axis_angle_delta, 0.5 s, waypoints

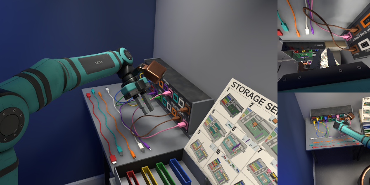R 658 -237 141, -32 -63 -71, 89 -46 0, 21. Camera -97 -401 641, 85 23 -48, 27 -96 2

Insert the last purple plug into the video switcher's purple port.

position: -5.1 -1.9 -6.8; rotation: 0.01 0.03 -1.00 19.7
